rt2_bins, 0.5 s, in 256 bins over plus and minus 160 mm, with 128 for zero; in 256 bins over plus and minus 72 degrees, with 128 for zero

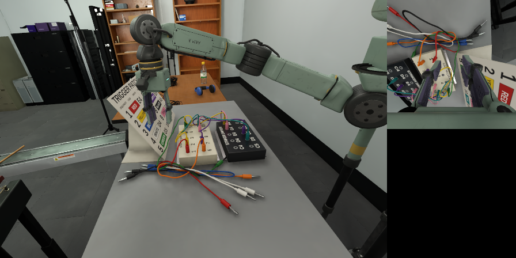R 837 109 202, -1 1 -100, 100 0 -1, 46. Base. Camera 601 595 447, 22 -84 -49, -97 -22 -6

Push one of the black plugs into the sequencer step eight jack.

0 145 141 110 128 128 186 157 128 128 128
